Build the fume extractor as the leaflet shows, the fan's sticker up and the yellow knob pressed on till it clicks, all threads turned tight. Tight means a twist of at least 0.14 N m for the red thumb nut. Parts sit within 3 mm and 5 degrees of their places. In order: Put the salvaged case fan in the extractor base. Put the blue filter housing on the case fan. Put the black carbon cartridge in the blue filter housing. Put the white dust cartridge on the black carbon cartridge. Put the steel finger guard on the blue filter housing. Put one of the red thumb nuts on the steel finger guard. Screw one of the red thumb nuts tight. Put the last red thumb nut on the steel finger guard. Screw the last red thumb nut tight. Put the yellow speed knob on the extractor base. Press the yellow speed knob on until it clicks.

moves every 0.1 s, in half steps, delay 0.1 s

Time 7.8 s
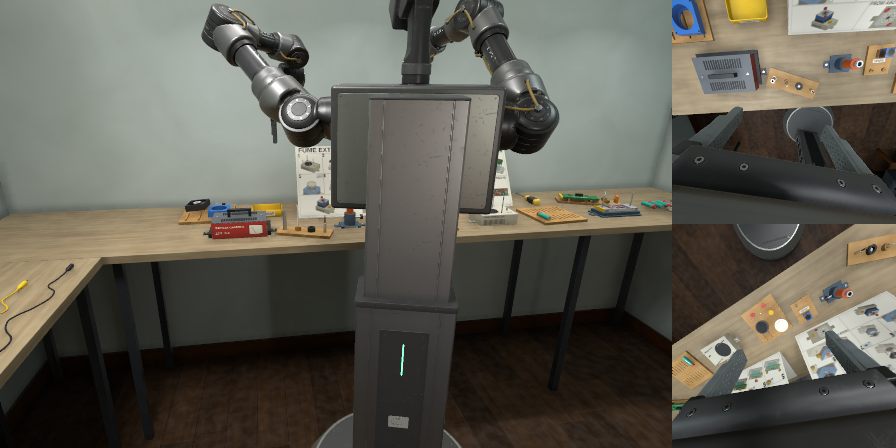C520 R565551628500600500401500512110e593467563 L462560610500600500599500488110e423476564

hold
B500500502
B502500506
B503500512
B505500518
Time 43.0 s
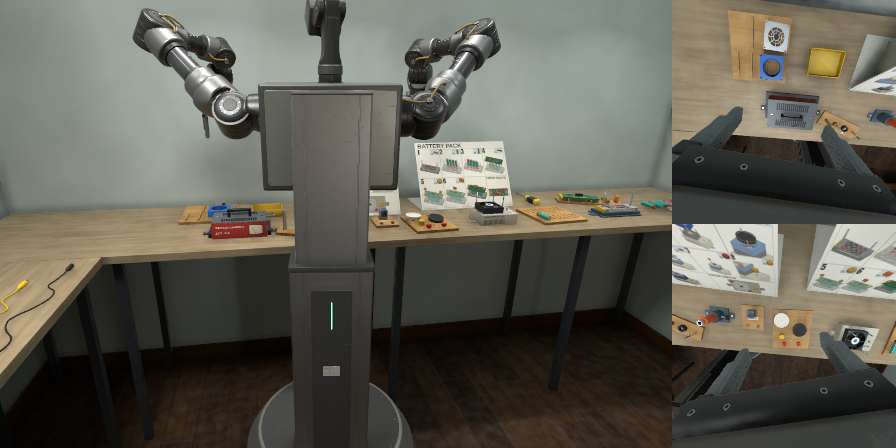C520 R572559660500600500587500550096e610479612 L394560638500600500600500506110e364476585

B500500569
B500500573
B500500577
R498500499 L498500499 B500500581
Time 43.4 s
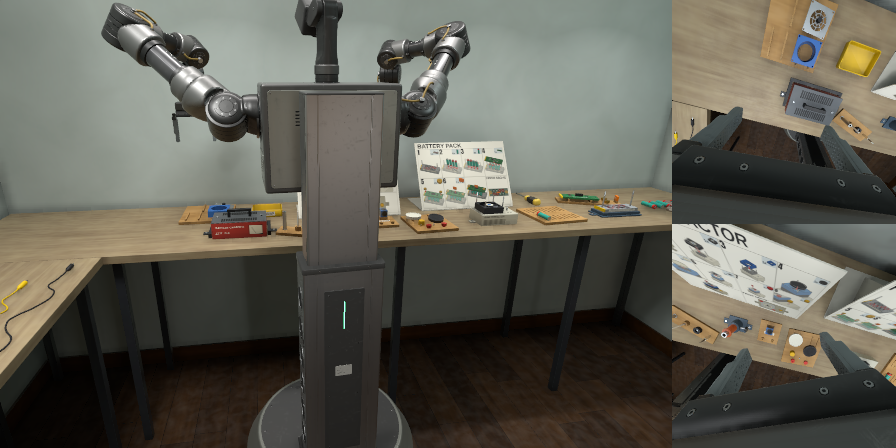C520 R548559671500600500577500564096e591479633 L377560619500600500597500522110e356476558

B500500583
B500500585
B500500585
B500500585
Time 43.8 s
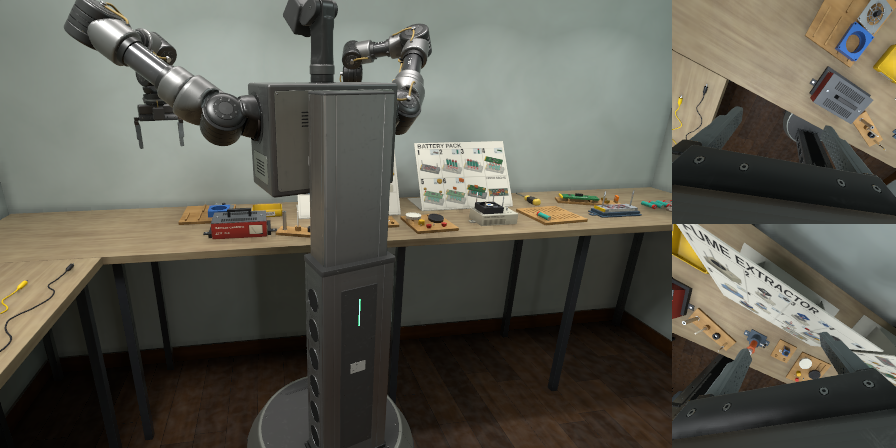C520 R509560680500600500557500582096e564479653 L358560585500600500588500548110e353476524

B500500583
B500500580
B500500576
B500500570
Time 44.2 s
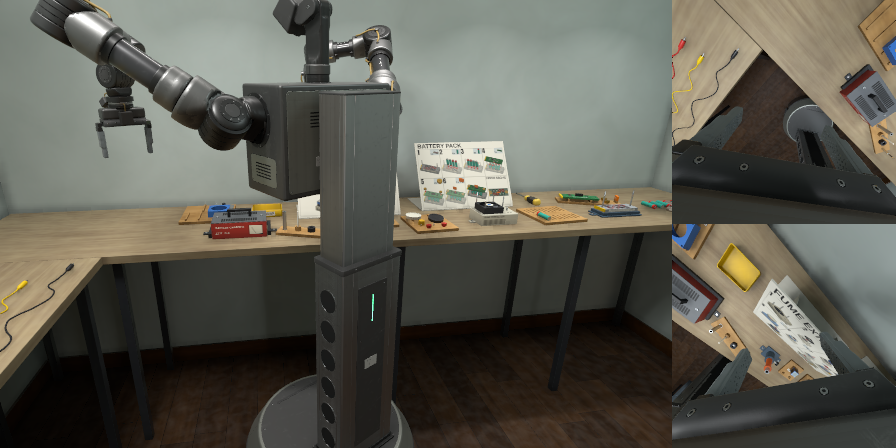C520 R472560679500600500536500593096e532479666 L348560549500600500574500567110e359476490

B500500565
B500500558
B500500552
B500500544
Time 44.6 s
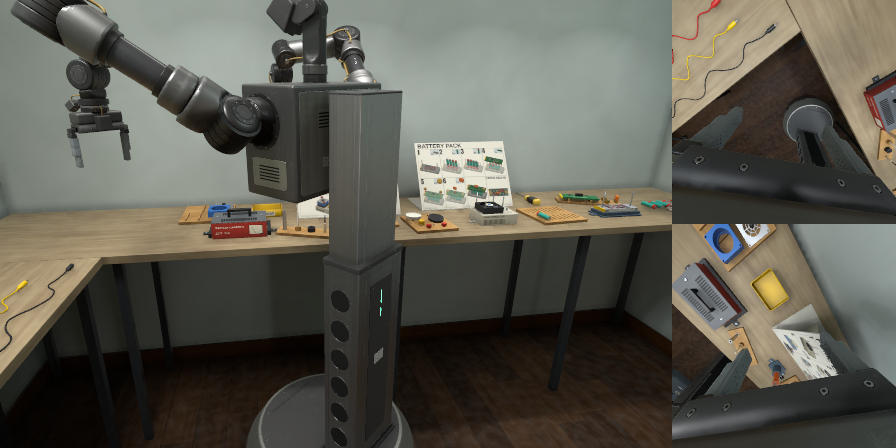C520 R444559672500600500517500599096e505479670 L347560521500600500560500580110e369476464

R502500501 L501498503 B500500536
R504500502 B500500527
B500500517
R505500504 L500500504 B500500508
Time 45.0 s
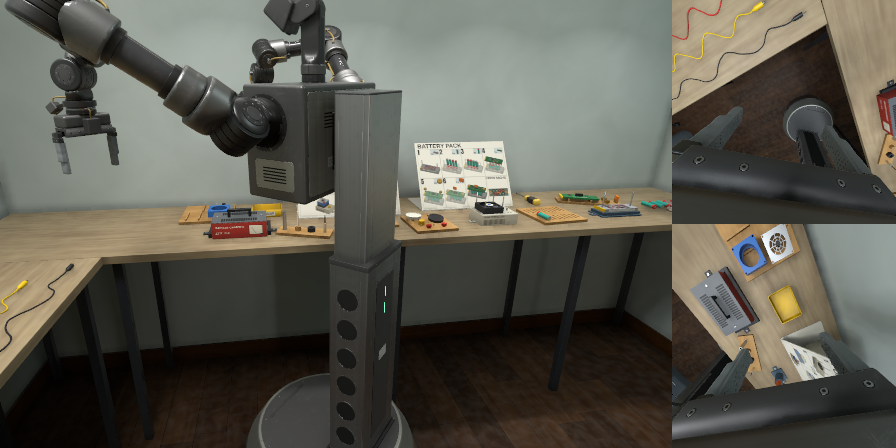C520 R428559665500600500506500600096e490479670 L349560505500600500550500586110e377476451

R503500503
L501500503
hold
hold
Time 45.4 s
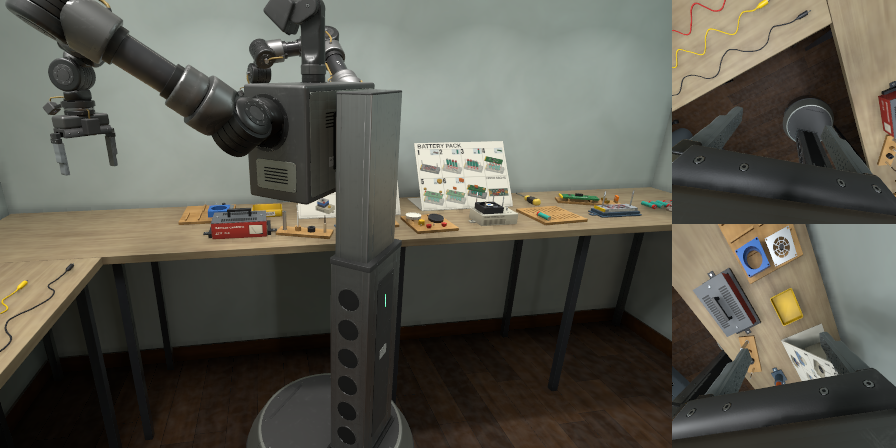C520 R427559664500600500505500600096e488479671 L350560503500600500549500587110e378476449

R482518492500498500500
R460540488500494500500
R438560483500490500500
R427568478500490500500
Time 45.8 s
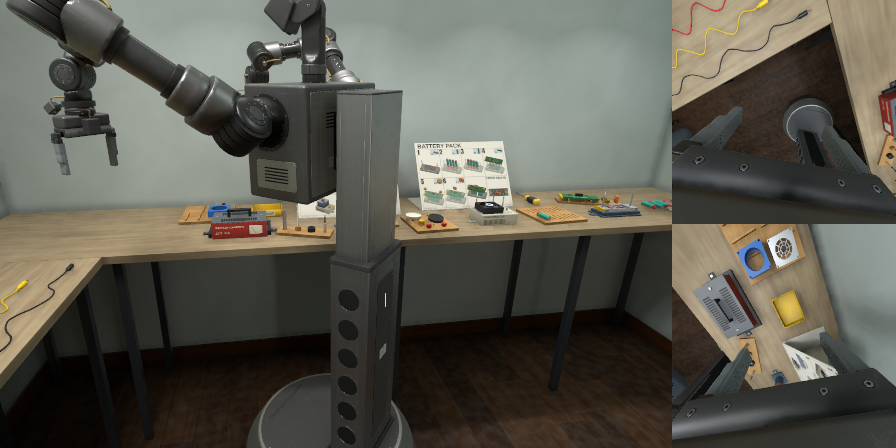C520 R423563663500600500503500600096e484481670 L350560503500600500549500587110e378476449

R421574476500490500500
R422576474500490500500
R426576476501490503500
R428578476501488503500
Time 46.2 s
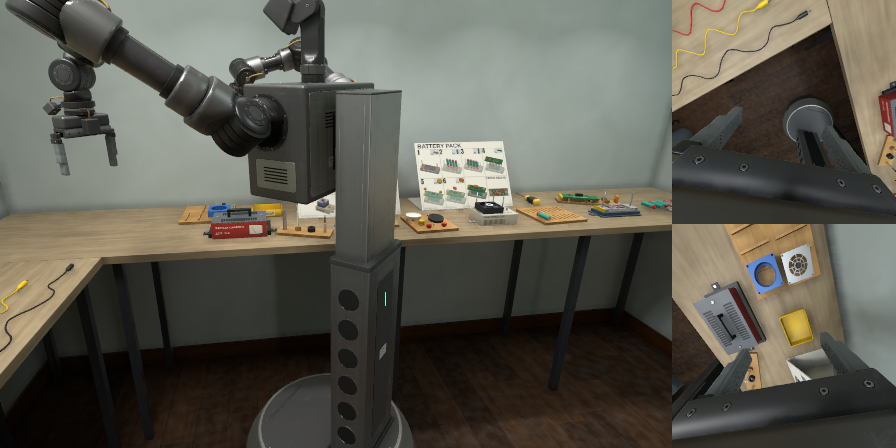C520 R410576659501600500497500600096e466489667 L350560503500600500549500587110e378476449

R429580479499490502500e426566476
R429584479500490500500e425574471
R433586479499490502500e431570467
R437588480501490503500
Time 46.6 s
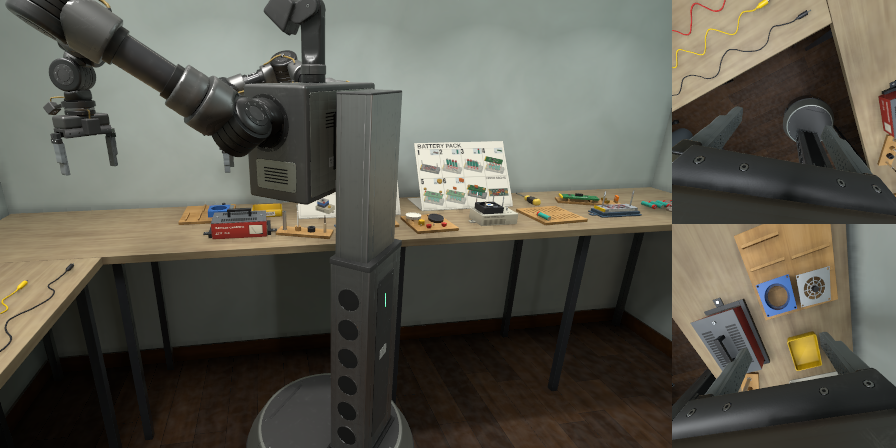C520 R393595654501600499488501599096e450502661 L350560503500600500549500587110e378476449

R448586485501492503500
R458580487
R472564490499496502500e470564479
R486548496e486550492
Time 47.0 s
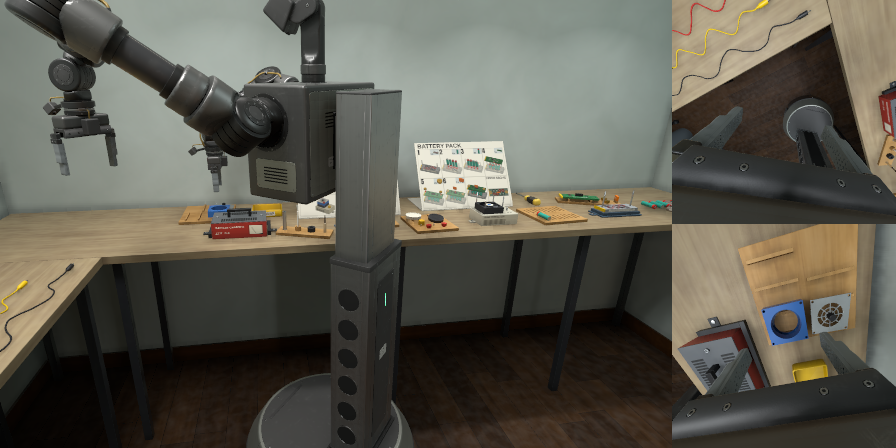C520 R383611650501600499483501599096e439516653 L350560503500600500549500587110e378476449

R496532500
R497520501502500501500
R498512499
R501510498
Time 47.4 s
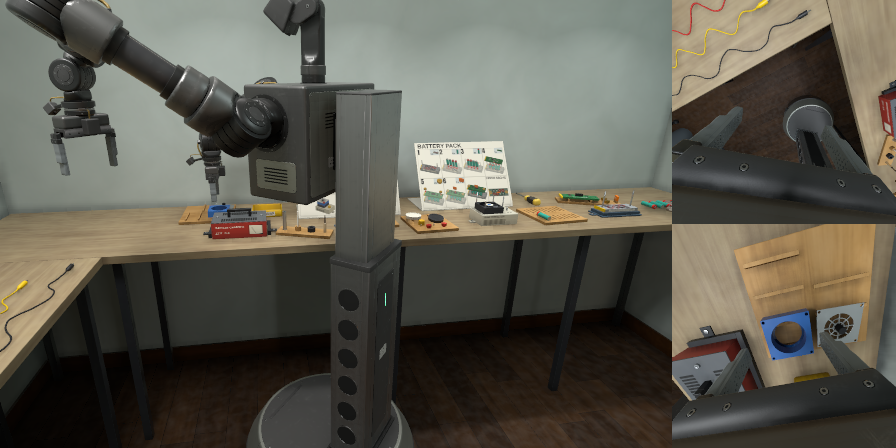C520 R380620649500600499482501598096e436523651 L350560503500600500549500587110e378476449

R500506500
R502504501
R502502501
hold
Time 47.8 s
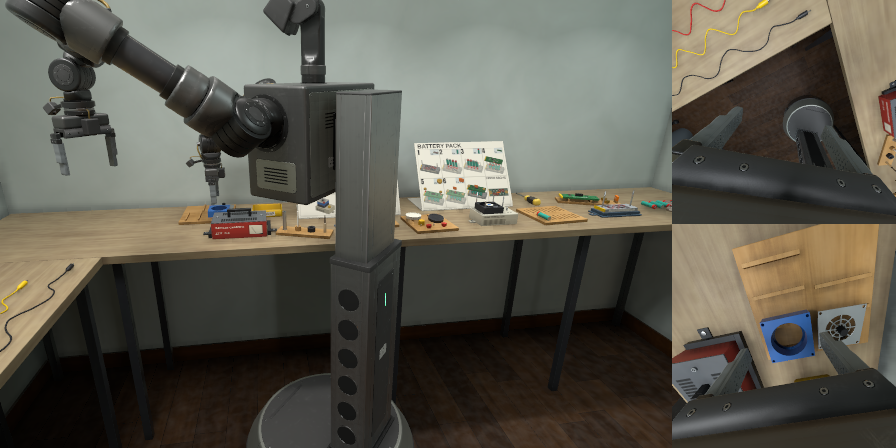C520 R380622649500600500482500598096e436524651 L350560503500600500549500587110e378476449

hold
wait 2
R498500499
hold
hold
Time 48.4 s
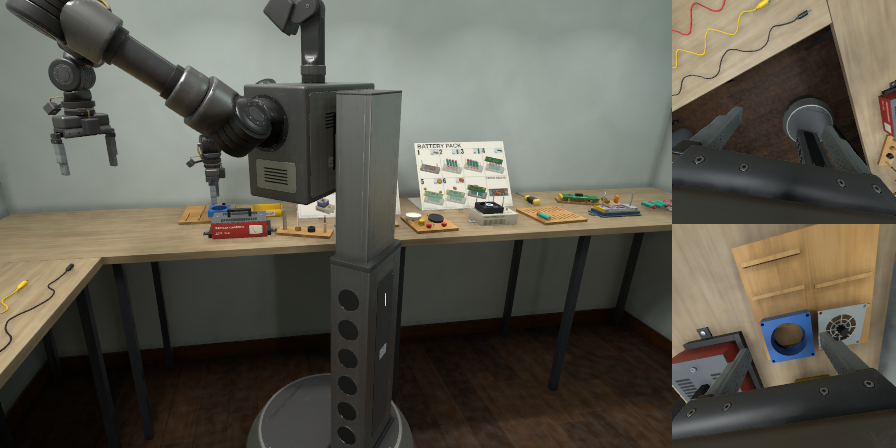C520 R380622649500600500482500598096e436524651 L350560503500600500549500587110e378476449

hold
R508518508500502500500
R514538514501504503500
R512550514
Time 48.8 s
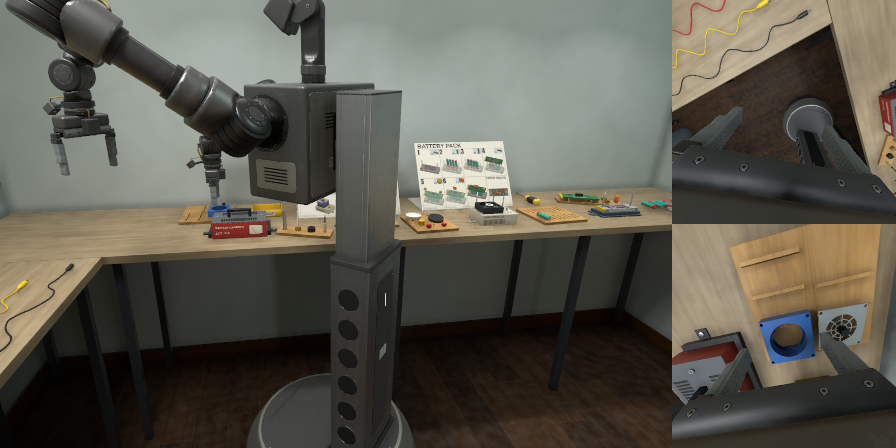C520 R381624650500600500482500598096e436525651 L350560503500600500549500587110e378476449

R504548506
R501538503
R500526500
R498512499
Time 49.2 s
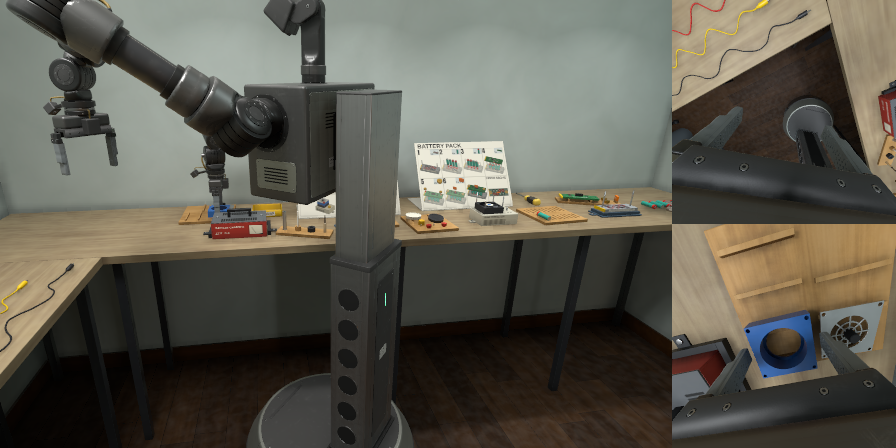C520 R382633651499600500483500599096e437532652 L350560503500600500549500587110e378476449

hold
hold
R503500499500500500471
hold
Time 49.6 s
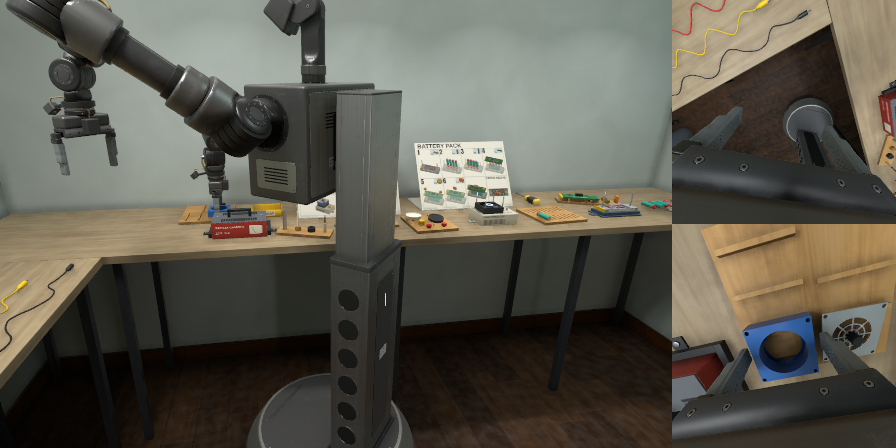C520 R382634651499600500483500599096e436533652 L350560503500600500549500587110e378476449

hold
hold
hold
hold
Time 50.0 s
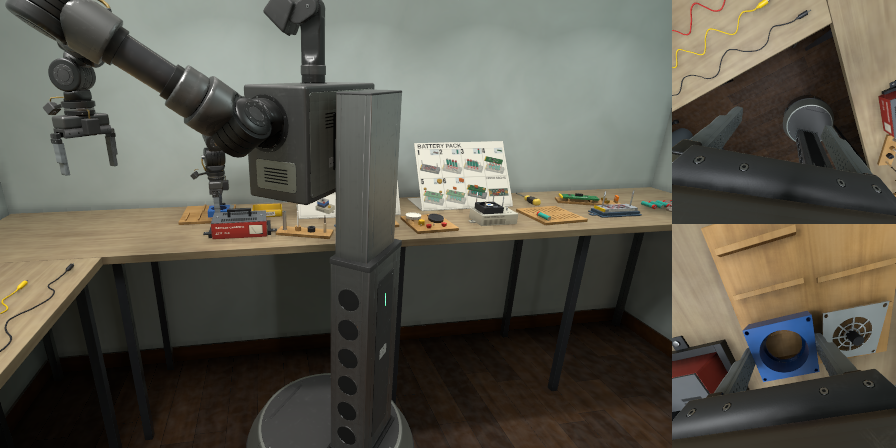C520 R382634651499600500483500599079e436533652 L350560503500600500549500587110e378476449

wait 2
R500486500
R500470500
R500450500
R503434499
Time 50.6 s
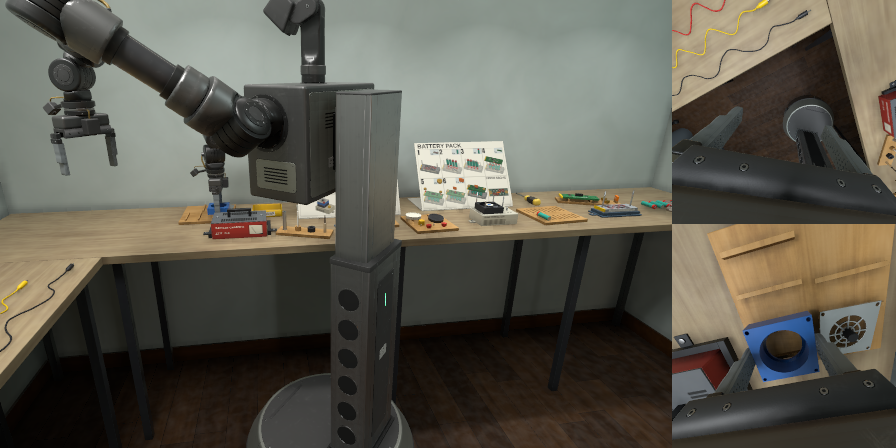C520 R382632651499600500483499599079e437531653 L350560503500600500549500587110e378476449

R509414499
R513402499
R520398498499502497500
R527396498
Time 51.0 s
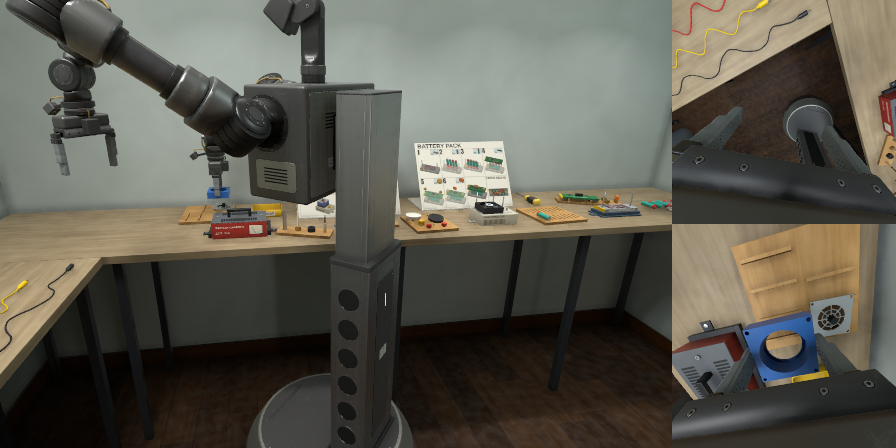C520 R384613651499600500483499599079e440519656 L350560503500600500549500587110e378476449

R532398496498504499500
R534400497500504500500
R538402496
R541402495499504497500
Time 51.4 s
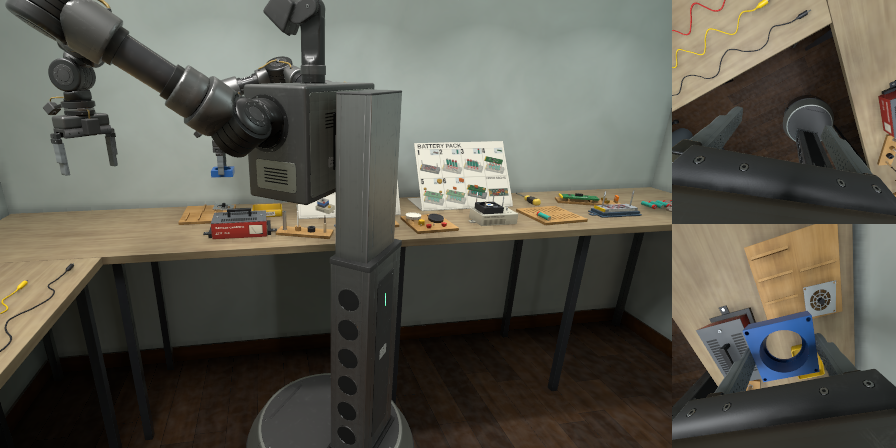C520 R390592651499600500486500599079e448505660 L350560503500600500549500587110e378476449

R544402494e547422502
R545406495499504497500e550416495
R548406494501504498500e552422494
R550410495500506500500e556426491
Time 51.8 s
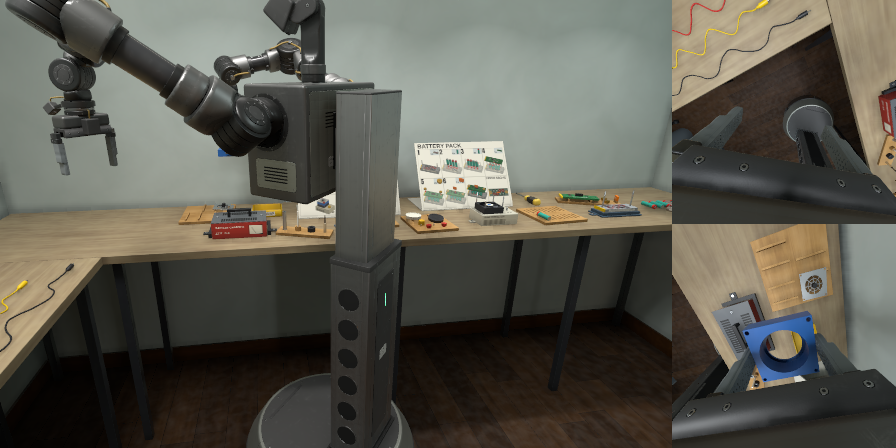C520 R399572650500600500488500599079e458490661 L350560503500600500549500587110e378476449

R544422494e550436488
R534438497498504499500
R520464498
hold
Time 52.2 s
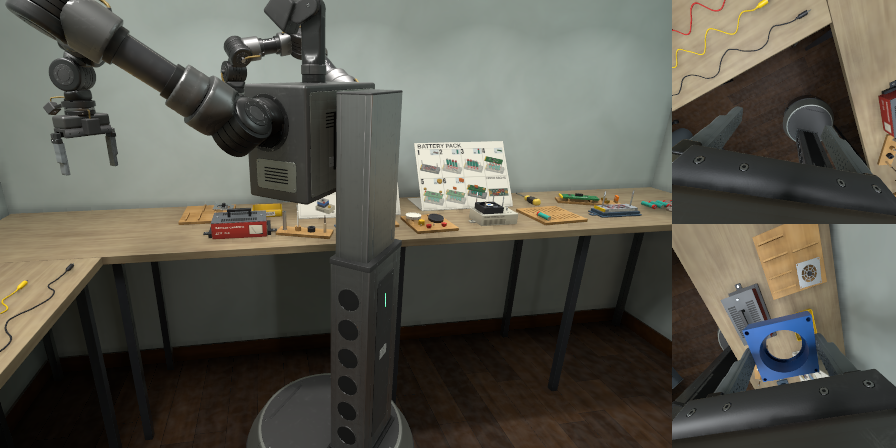C520 R407557649499600500492500600079e468477659 L350560503500600500549500587110e378476449

R499500502501500498500
hold
R500500500
B500500499
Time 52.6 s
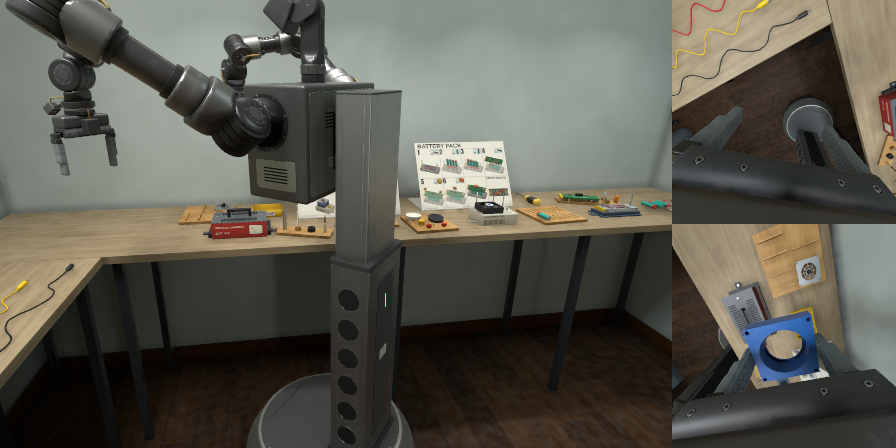C520 R408557649500600500492500600079e469476659 L350560503500600500549500587110e378476449

B500500493
B500500484
B500500475
R503500503 L500500504 B500500467
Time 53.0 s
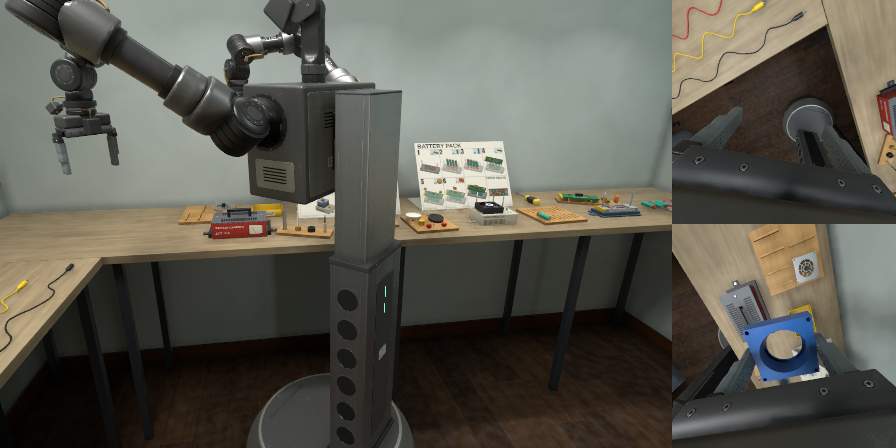C520 R411557651500600500495500600079e471476660 L349560507500600500552500586110e376476452

B500500459
B500500451
R502500501 L502498501 B500500445
R502500501 B500500439
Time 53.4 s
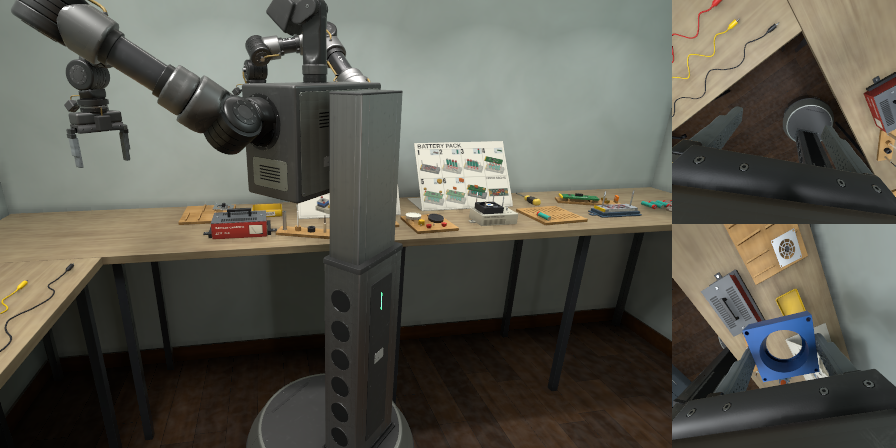C520 R427557661500600500507500600079e487476662 L347560526500600500562500578110e368476466

L501498503 B500500434
B500500427
R504500502 B500500423
B500500420
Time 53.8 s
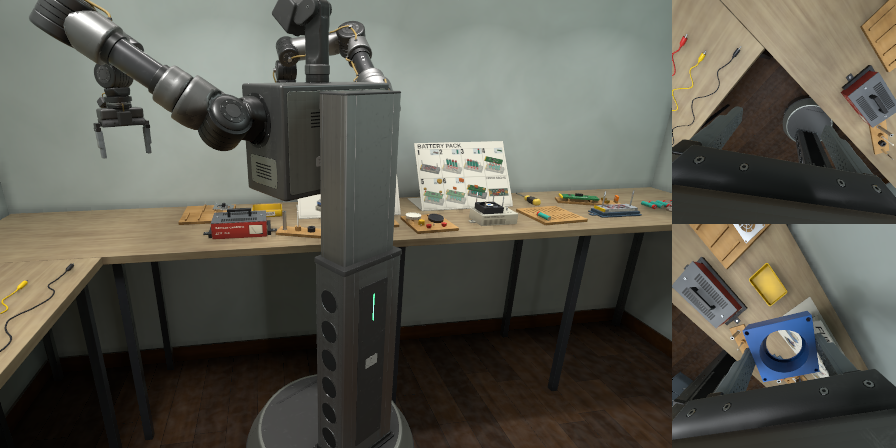C520 R455557672500600500527500596079e512476661 L349560556500600500576500564110e358476492

B500500417
B500500416
R501498498 B500500415
L502500501 B500500415
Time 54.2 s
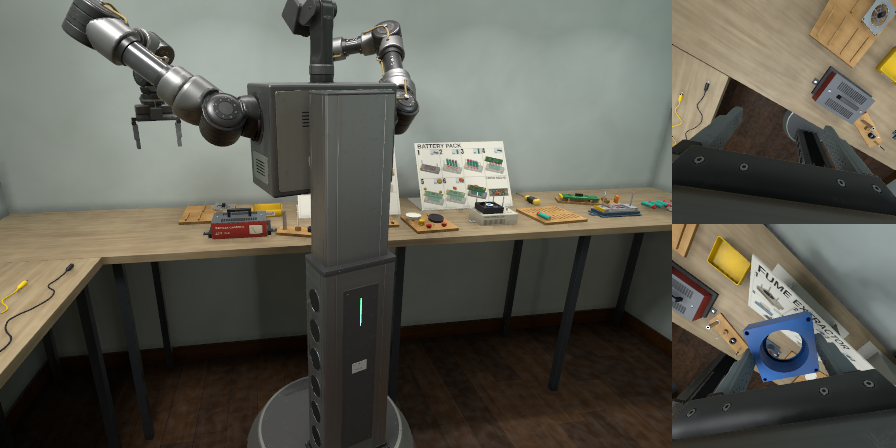C520 R491557678500600500549500587079e543476653 L360560591500600500590500544110e353476526

B500500415
B500500416
B500500419
B500500423
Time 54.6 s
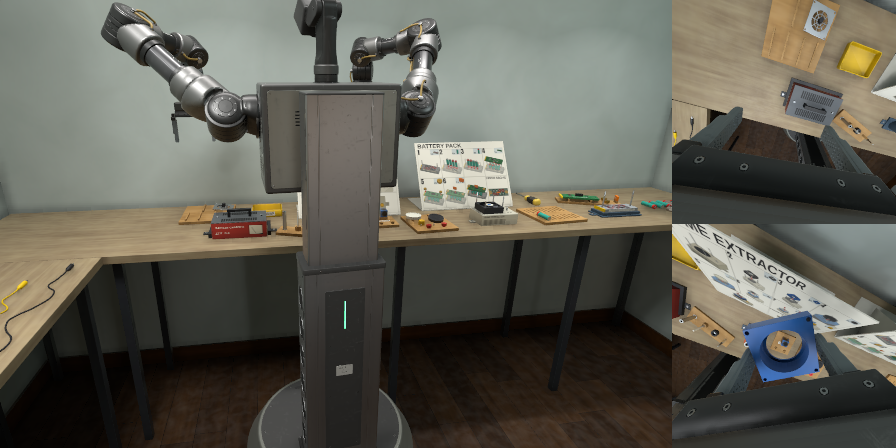C520 R523557675500600500567500574079e572476638 L377560619500600500597500524110e357476561

L499500497 B500500428
B500500433
B500500439
B500500444
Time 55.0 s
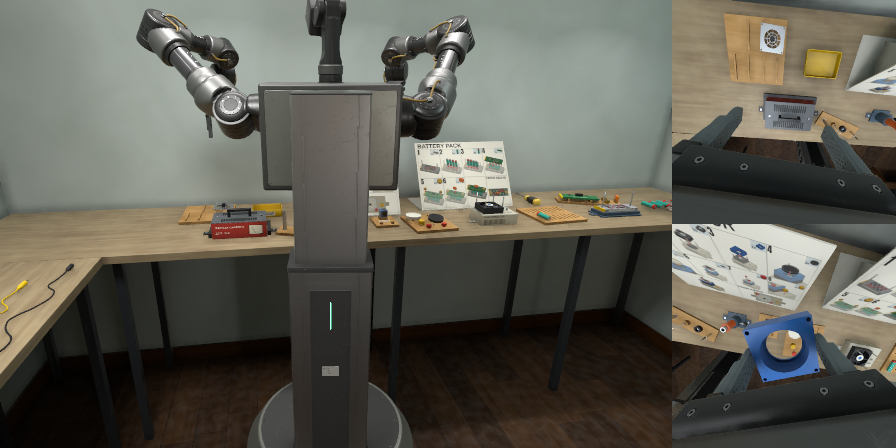C520 R557557665500600500583500556079e594476619 L401560644500600500600500500110e367476590

B500500451
R497498501 L499500497 B500500459
L496500498 B500500467
B500500475
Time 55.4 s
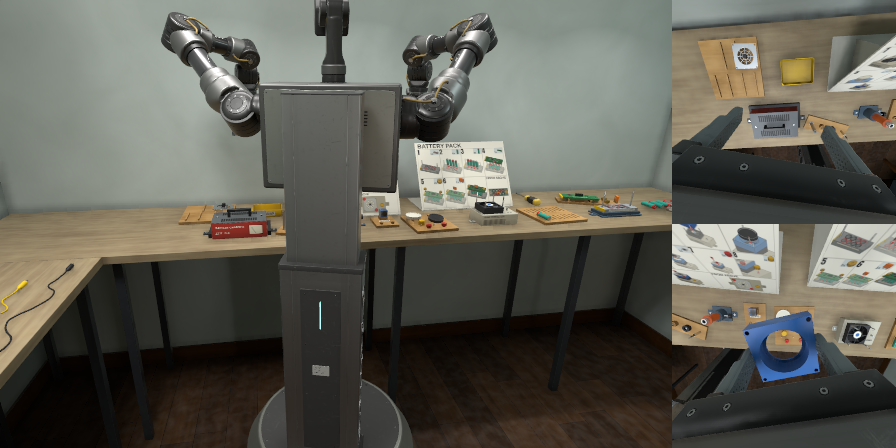C520 R573557656500600500589500545079e606476603 L416560655500600500599500488110e377476609

R496500498 L496500498 B500500483
R496500500 L497500497 B500500492
hold
hold
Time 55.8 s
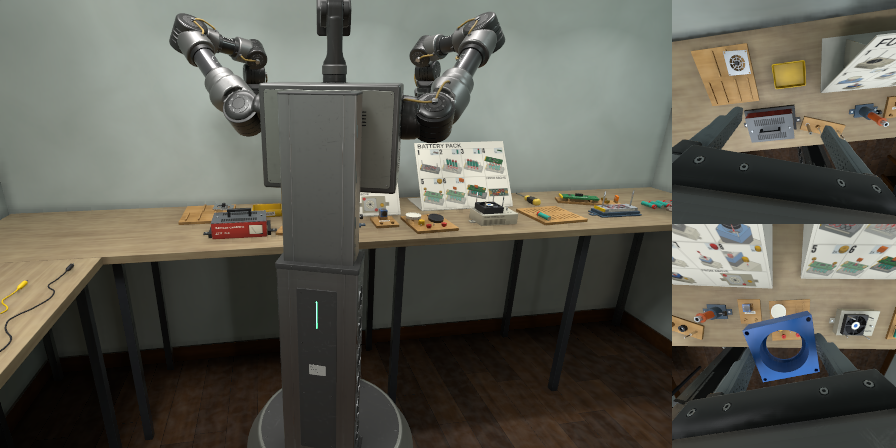C520 R579557652500600500591500540079e609476597 L423560659500600500598500482110e381476615

hold
hold
hold
R527516498500502500500
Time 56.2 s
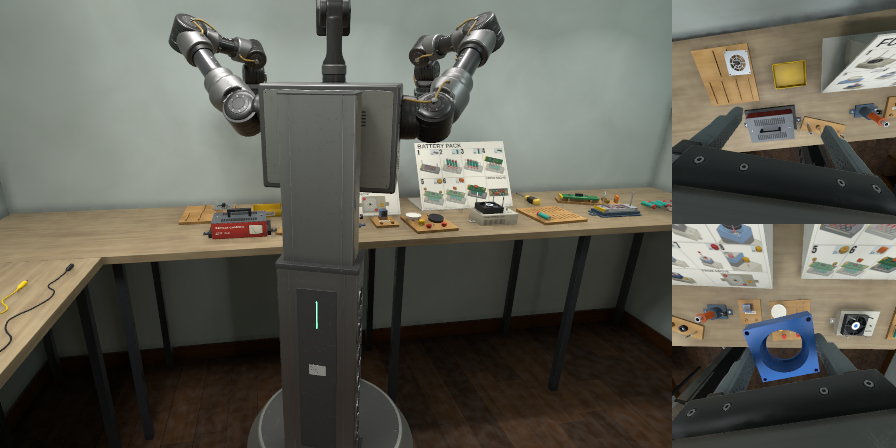C520 R579557652500600500591500541079e609476598 L423560659500600500598500482110e381476614

R553534498500506500500
R577550497500508500500
R593558495500510500500
R597562495500510500500
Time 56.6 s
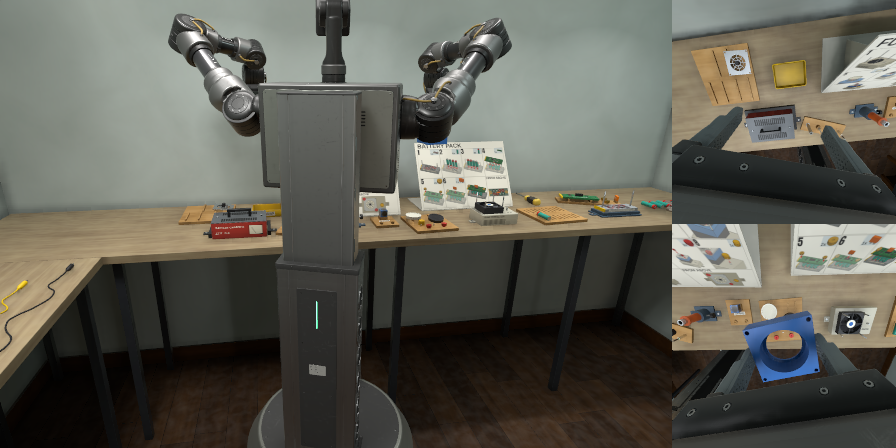C520 R590564652500600500593500537079e615480597 L422560659500600500598500482110e381476614

R597562495500510500500
R595562496503510499500
R595562496503510499500e538538486
R597564497501510498500e538548487
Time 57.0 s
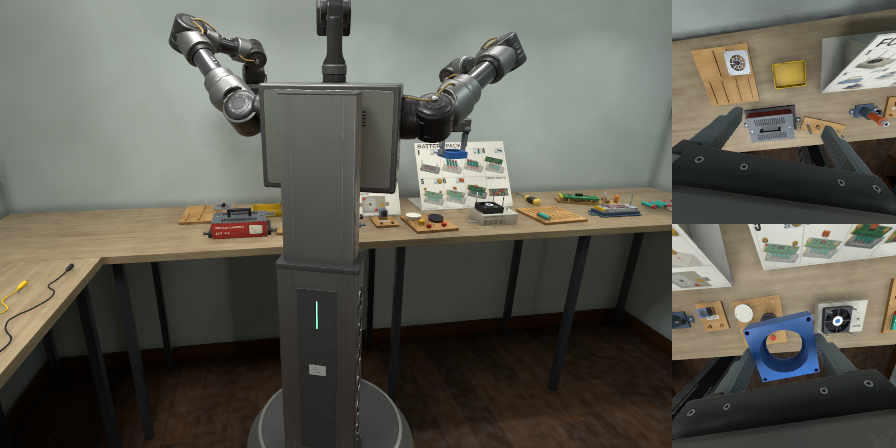C520 R611577651500600500595500530079e625490594 L422560659500600500598500482110e381476614

R597564497500510500500e538558492
R595566496500510500500e535562493
R595566496501510498500e531562493
R588566496501508498500
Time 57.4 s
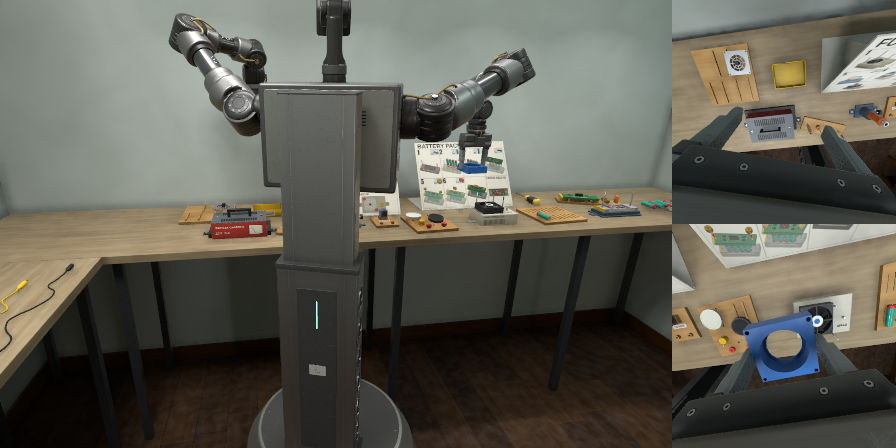C520 R628589651499600500597501524079e633501592 L423560659500600500598500482110e381476614

R580564496501508498500
R562552497503506499500e514552502
R542540498503504499500
R526528500
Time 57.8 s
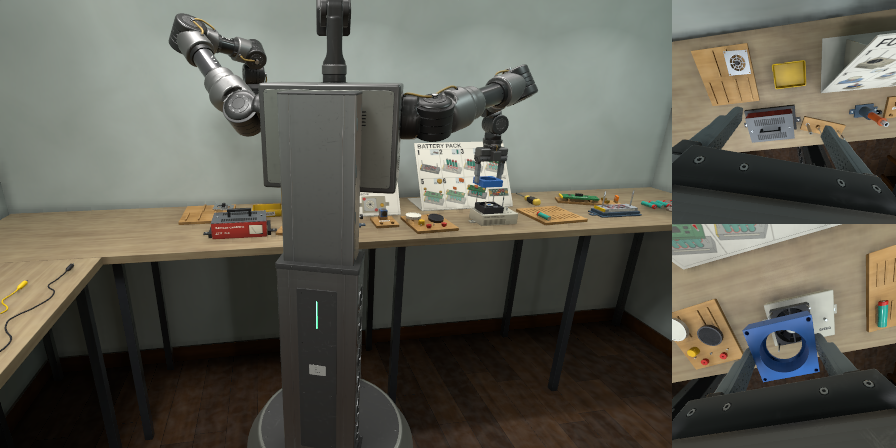C520 R646603650500600500598500518079e636512592 L423560659500600500598500482110e381476614

R513520501500502500500
R506514500
R500510500
R500506500
